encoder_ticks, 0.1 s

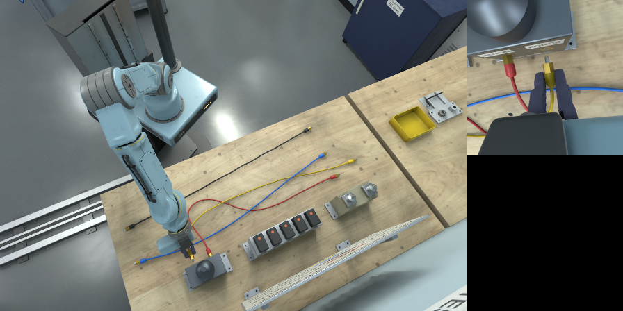R joints 57 39 21 106 -59 5 39, 532 -390 63, 51 -28 -81, -47 -88 0, 12. Torso joints 505. Camera 688 -394 975, -24 35 -91, 82 58 1
2694,2495,2284,3249,1381,2104,2487,12,505

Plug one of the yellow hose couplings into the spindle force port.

2680,2506,2269,3236,1381,2099,2492,0,506
